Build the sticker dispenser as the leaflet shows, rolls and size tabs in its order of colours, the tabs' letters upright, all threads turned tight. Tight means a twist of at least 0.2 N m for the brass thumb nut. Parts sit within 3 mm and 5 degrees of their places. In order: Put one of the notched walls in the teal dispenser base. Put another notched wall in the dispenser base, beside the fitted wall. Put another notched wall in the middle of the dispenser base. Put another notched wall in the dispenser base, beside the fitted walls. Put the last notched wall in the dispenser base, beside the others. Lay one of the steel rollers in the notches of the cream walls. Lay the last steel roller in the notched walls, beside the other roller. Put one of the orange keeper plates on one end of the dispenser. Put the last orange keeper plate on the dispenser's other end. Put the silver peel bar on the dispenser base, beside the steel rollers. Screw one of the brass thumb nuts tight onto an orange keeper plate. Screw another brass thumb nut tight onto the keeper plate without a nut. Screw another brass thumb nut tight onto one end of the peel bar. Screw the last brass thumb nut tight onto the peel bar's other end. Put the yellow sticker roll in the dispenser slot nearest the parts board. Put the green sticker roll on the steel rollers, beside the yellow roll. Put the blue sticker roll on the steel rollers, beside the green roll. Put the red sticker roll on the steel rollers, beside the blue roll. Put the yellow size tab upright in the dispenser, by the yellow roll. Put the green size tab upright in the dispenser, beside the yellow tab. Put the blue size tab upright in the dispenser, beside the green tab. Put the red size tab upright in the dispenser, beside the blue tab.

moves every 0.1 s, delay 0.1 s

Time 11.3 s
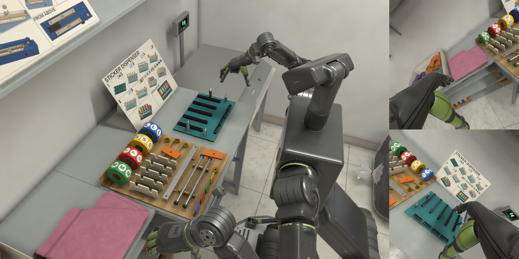C543 R544694537500600499405500531096t515488623i523606624m506606625r490540566l479539560e622690556 L488693345500600500595500469096t515512623i521394624m504394625r487393622l472396602e556691299

R495501494495500502500
R492502489492499502500
R489503485488499503500
R487503480484499504500
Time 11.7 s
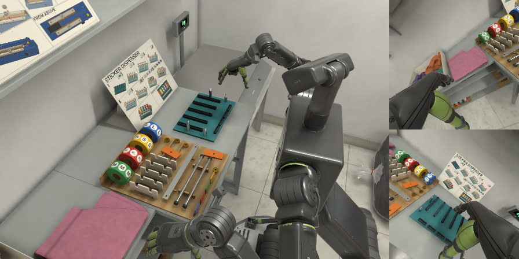C543 R541695532497599487405501530096t515488623i523606624m506606625r490540566l479539560e622691556 L488693345500600500595500469096t515512623i521394624m504394625r487393622l472396602e556691299

R486502476481500505500
R484500471477500505500
R482497466472500505500e493515498
R482493464468500505500
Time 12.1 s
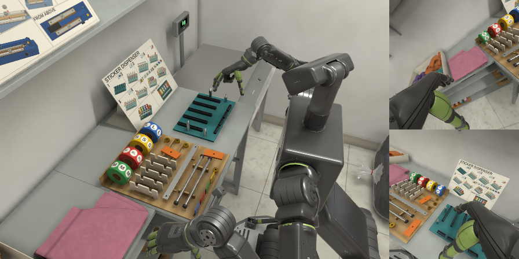C543 R533695518490588454405504530096t515488623i523606624m506606625r490540566l479539560e620695556 L488692345500600500595500469096t515512623i521394624m504394625r487393622l472396602e556691299

R482488462464501504500
R482482461460501501500e492516498
R483476462456501499500e490515497
R483470466453502497500e488519495
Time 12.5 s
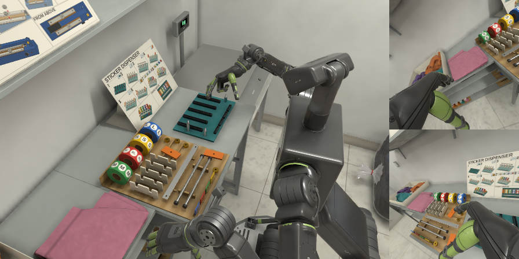C543 R525686499487547413405519525096t515488623i523606624m506606625r490540566l479539560e616702555 L488693345500600500595500469096t515512623i521394624m504394625r487393622l472396602e556692299

R482465472450502493500e486518495
R481462480446501490500e485519494
R479463489444500486500e484520493
R475465498443499482500e482518493
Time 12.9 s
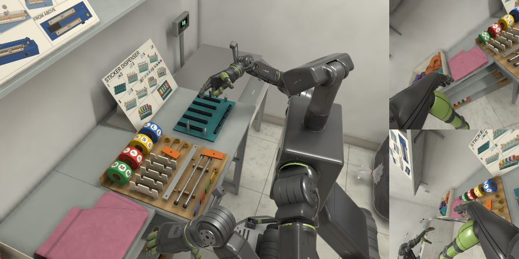C543 R515665489484462409412547495096t515488623i523606624m506606625r490540566l479539560e609710552 L488693345500600500595500469096t515512623i521394624m504394625r487393622l472396602e556691299

R471470506441497479500e480517492
R466480512441496476500e480516492
R460493516441495472500e478515491
R456507517442494469500
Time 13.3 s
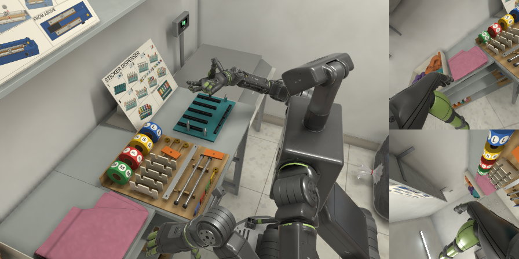C543 R498657497462413469434549444096t515488623i523606624m506606625r490540566l479539560e599717549 L488693345500600500595500469096t515512623i521394624m504394625r487393622l472396602e556691299

R454520515443494467500
R455526513444494467500
R459525513443494468500
R464526509443494469500
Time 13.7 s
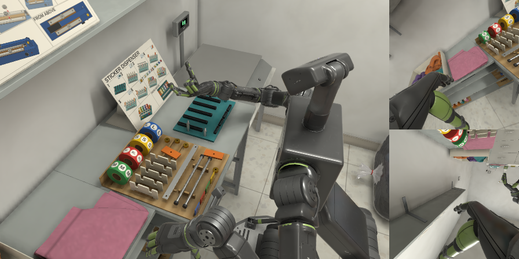C543 R478669505424444532456509411096t515488623i523606624m506606625r490540566l479539560e588722544 L488693345500600500595500469096t515512623i521394624m504394625r487393622l472396602e556691299

R468531501445494468500e471501491
R474536490448495467500e471497492
R479540481453496467500e470496490
R482541476462497467500e470495489
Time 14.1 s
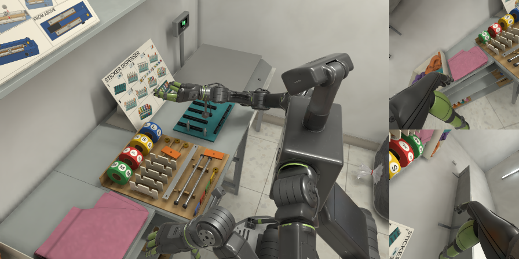C543 R466690499412518544453464420096t515488623i523606624m506606625r490540566l479539560e575722539 L488693345500600500595500469096t515512623i521394624m504394625r487393622l472396602e556691299

R484537475475497469500e469493488
R488531474485496471500e470491488
R493528472490494472500e471489488
R498523471492492474500e473488488
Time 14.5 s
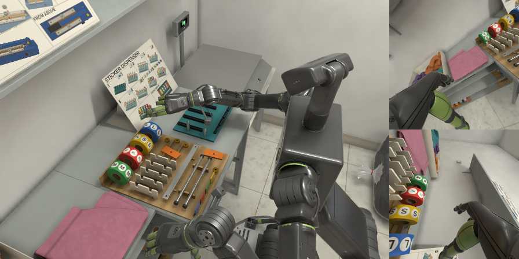C543 R462706486428563530442470425096t515488623i523606624m506606625r490540566l479539560e562719534 L488693345500600500595500469096t515512623i521394624m504394625r487393622l472396602e556691299

R503519470494491476500e475488488
R508515470496490477500e477487488
R512511471498490479500
R514507474498490481500
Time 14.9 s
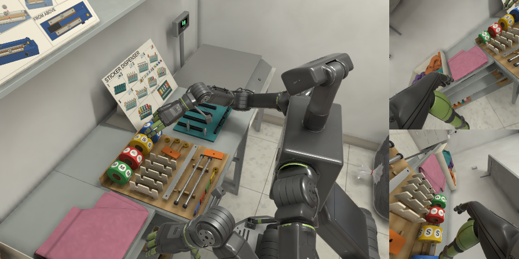C543 R466713474448583519444483419096t515488623i523606624m506606625r490540566l479539560e551713529 L488693345500600500595500469096t515512623i521394624m504394625r487393622l472396602e556691299

R515505476499490483500
R516502480500491485500
R515501483500492487500
R513500486500492490500
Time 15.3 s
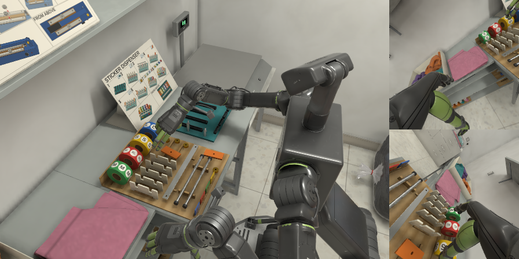C543 R474715464468594512455496411096t515488623i523606624m506606625r490540566l479539560e545709524 L488693345500600500595500469096t515512623i521394624m504394625r487393622l472396602e556691299

R512499489500494492500
R510498492500495493500
R507498495500497495500
R504498498500498498500
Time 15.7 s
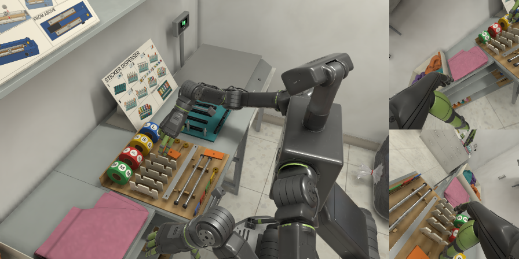C543 R478715460476597510460500408096t515488623i523606624m506606625r490540566l479539560e542706522 L488693345500600500595500469096t515512623i521394624m504394625r487393622l472396602e556691299

R502499500
R501499501500500500500
hold
hold
R501499500
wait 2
R502498501
hold
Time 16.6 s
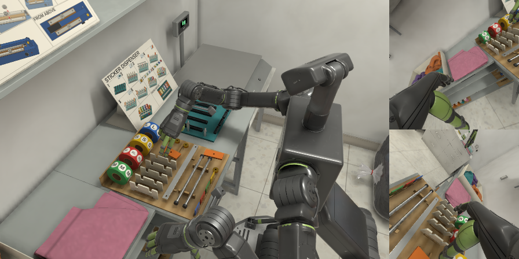C543 R478715460476597510461500408096t515488623i523606624m506606625r490540566l479539560e542706522 L488693345500600500595500469096t515512623i521394624m504394625r487393622l472396602e556691299

hold
hold
R501500501t500504501i500495501m500498500l500500499
R501501501t500514504i500490503m500493501r500500498l500500498
R501502500t500504501i501493501m500495500r500499500l500500499
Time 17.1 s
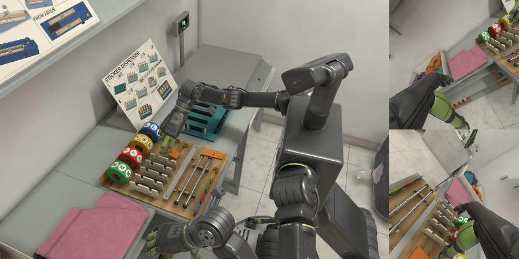C543 R478715460476597510461500408090t515495625i523599626m506602626r490540565l478539559e542706522 L488693345500600500595500469096t515512623i521394624m504394625r487393622l472396602e556691299

R501502500t500505500i500496500m500491500
R501502501i500499499m500491500r500500501l500500501
R501502501t500508499i500493499m500491499
R501503501t500504501i500498500m500498500
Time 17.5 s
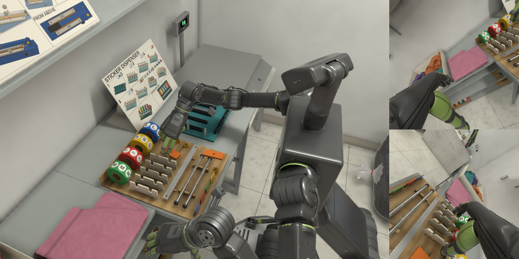C543 R478716460476597510461500408080t515499625i523594626m506593625r490540566l478539559e543707522 L488693345500600500595500469096t515512623i521394624m504394625r487393622l472396602e556691299

R501503501t500516501i500492501m500494500r500500497l501501498
R501503501t500507500i500496500r499500500l501500500
R501503501t500506499i500491500m500490500
R501504501t500505499i500492499m501490500r500500501
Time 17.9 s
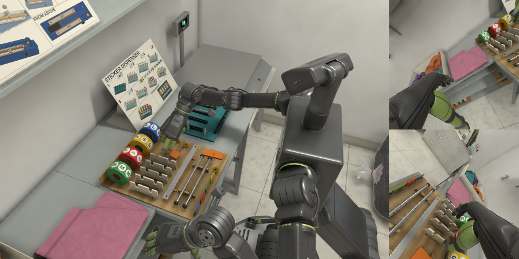C543 R478718460476597510461500408061t515510625i523587626m506586625r490540566l479539559e543708522 L488693345500600500595500469096t515512623i521394624m504394625r487393622l472396602e556691299

R501505500t500508500i500490500m501490500
R501505500t500509500i500490500m500495500
R501505501t500507500i500491500m500494500
R500506501t500508500m500495500
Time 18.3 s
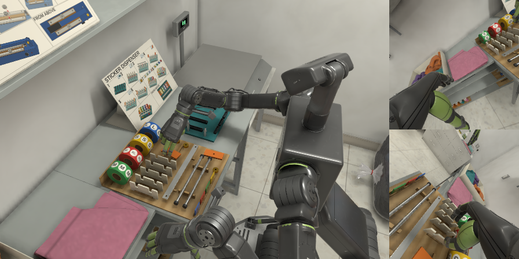C543 R478720460476597510461500408042t515519625i523574626m506576626r490540566l479539560e544710522 L488693345500600500595500469096t515512623i521394624m504394625r487393622l472396602e556691299

R500508501t500508500i500494500m500489500
R501511501t500504500i500494500m500494500
R501513501t500505500i500494500m500494500
R501515501t500505500i500494500m500494500
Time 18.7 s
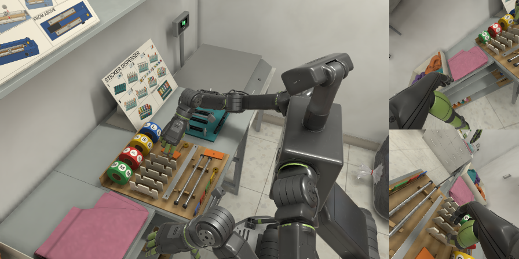C543 R478725460476597510461500408027t515525625i523567626m506567626r490540566l479539560e546712522 L488693345500600500595500469096t515512623i521394624m504394625r487393622l472396602e556691299

R501517501t500505500
R501510501t500507498i500496499m500496499
Rt501515496i499492498m500493497r500500497l500500498
R501499500t500501500i500499500m500501500r500500501l500501500
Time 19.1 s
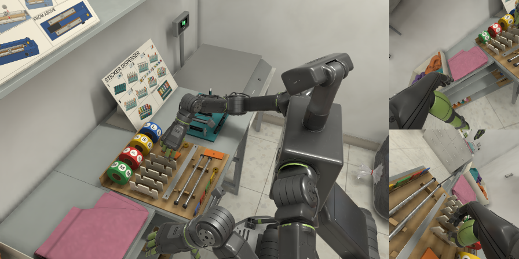C543 R478730460476597510461500408010t516535623i523561625m506561624r490540565l479539559e547715523 L488693345500600500595500469096t515512623i521394624m504394625r487393622l472396602e556691299

Rm500502501r500500501l500500501
Rt499493502i501504501l500500501
hold
hold
hold
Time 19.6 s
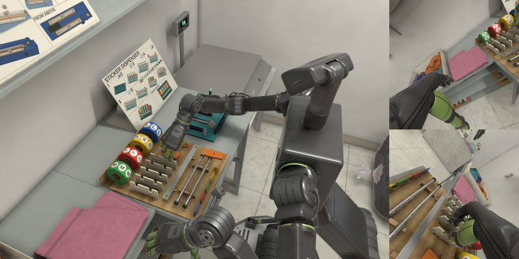C543 R478730460476597510461500408016t515532624i524562626m506562625r490540566l479539560e547715523 L488693345500600500595500469096t515512623i521394624m504394625r487393622l472396602e556691299

hold
R502508502501501499500
R503516503501501498500
R502519502
R501518501501500500500
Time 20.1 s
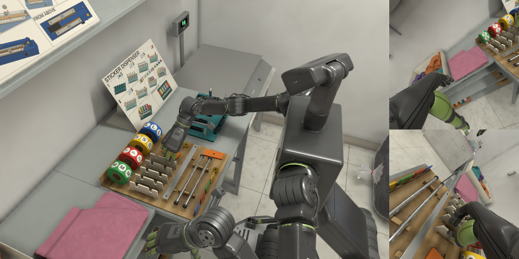C543 R479736461478597511460502408016t515532624i524562626m506562625r490540566l479539560e549717523 L488693345500600500595500469096t515512623i521394624m504394625r487393622l472396602e556691299

R501516501
R501513501500500500500
R501507501
hold
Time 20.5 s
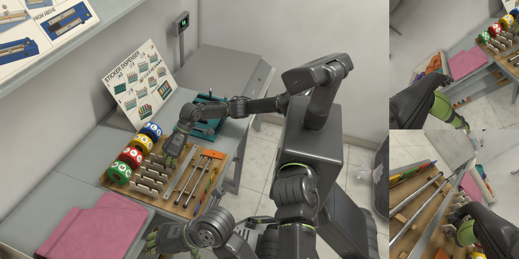C543 R479742461478597512460502408016t515532624i524562626m506562625r490540566l479539560e551720522 L488693345500600500595500469096t515512623i521394624m504394625r487393622l472396602e556691299

R501499501
Rt500506500i500494500m500495500
hold
Rt500506500i500494500m500494500
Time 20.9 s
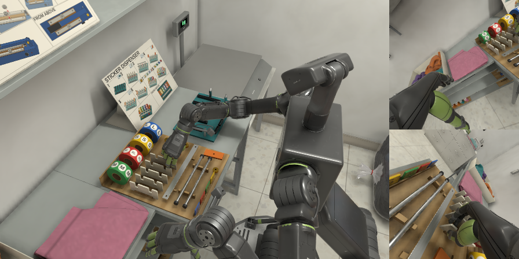C543 R479742461478597512460502408008t515536625i524558626m506559626r490540566l479539560e551720522 L488693345500600500595500469096t515512623i521394624m504394625r487393622l472396602e556691299

Rt500505500i500494500m500494500
Rt500505500i500494500m500494500
Rt500501499i500497499m500499499
Rt500506497i499497498m500498498r500500499
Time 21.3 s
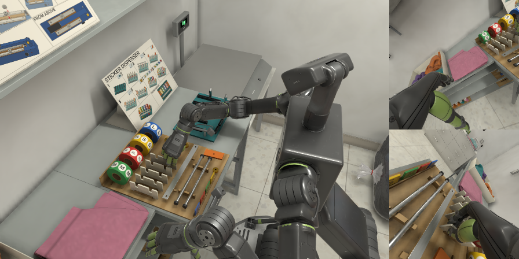C543 R479742461478597512460502408002t515537625i525554626m507555626r490540566l479539560e551720522 L488693345500600500595500469096t515512623i521394624m504394625r487393622l472396602e556691299

Rt501511496i498497498m499497498r500500497l501500497
R501497501t501510497
R501488500r500500497
R501476501t501508498i499496499m500496498r500500497l501500497
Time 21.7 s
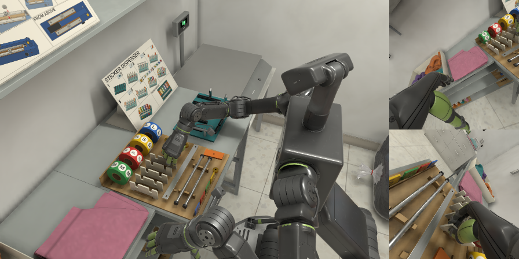C543 R479739461478597512460502408001t515539624i523555626m506555626r490540563l479539557e550719523 L488693345500600500595500469096t515512623i521394624m504394625r487393622l472396602e556691299

R503463505r500500497
R507455511
R511458522r500500497l500500498
R516467532
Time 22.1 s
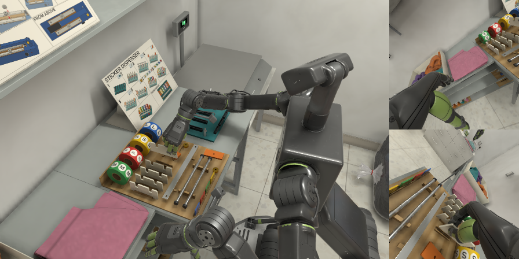C543 R481723466478597512460502408001t515539625i523555626m506555626r491540560l479539554e548711527 L488693345500600500595500469096t515512623i521394624m504394625r487393622l472396602e556691299

R519479540
R520489545r499501499l500501499
R521498547
R522502548
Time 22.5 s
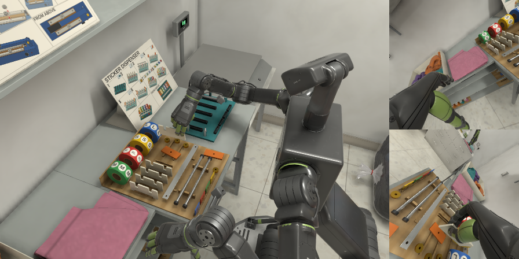C543 R490717485478597512460502408001t515539625i523555626m506555625r490540558l479540552e559709538 L488693345500600500595500469096t515512623i521394624m504394625r487393622l472396602e556691299

R521503548r500502499l500501499
R521503547501500500500
R521504547
R521504548500500500500e540492520
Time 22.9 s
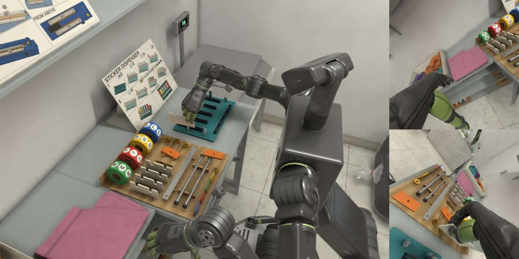C543 R499719506478597512460502408001t515539625i523555626m506555625r490542557l478541552e576708548 L488693345500600500595500469096t515512623i521394624m504394625r487393622l472396602e556691299

R521503548
R521503547
R521503547
R520503547501501500500
